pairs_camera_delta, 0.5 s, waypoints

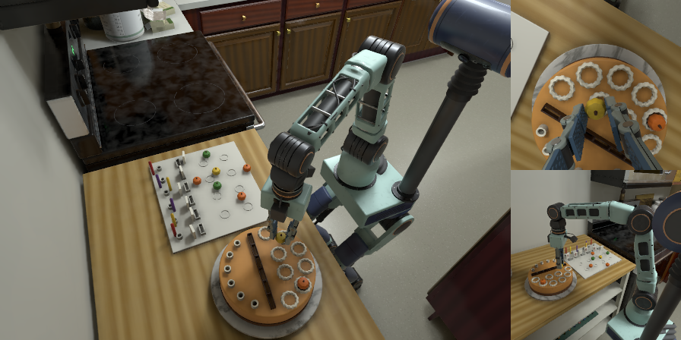R 64 157 831, -1 66 75, 92 31 -26, 27. Base. Camera 1759, 1 -66 -75

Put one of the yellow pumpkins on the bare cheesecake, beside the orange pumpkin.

position x=+63 y=+52 z=-15 rotation rx=-0.2 ry=-3.7 rz=-4.5 grip=-5 | base forward=+0 left=+0 turn_left=+0.0
